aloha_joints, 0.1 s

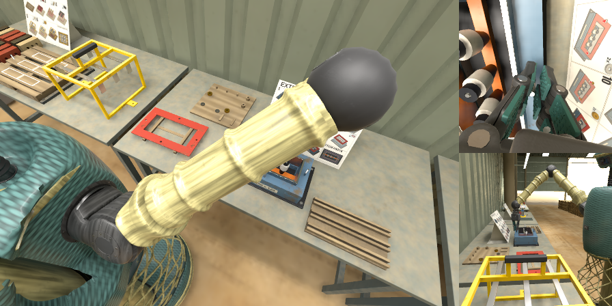R joints 148 39 -1 107 -48 -45 -51, 666 -492 118, 0 -1 -100, 91 -41 0, 9. Torso joints 650. Base. Camera 16 -474 863, 55 17 -82, 37 -93 5
[2.587, 0.681, -0.021, 1.870, -0.845, -0.786, -0.898, 0.08, 0.650, 0.000, 0.000, 0.000]

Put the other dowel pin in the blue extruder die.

[2.588, 0.684, -0.021, 1.873, -0.848, -0.776, -0.896, 0.21, 0.650, 0.000, 0.000, 0.000]
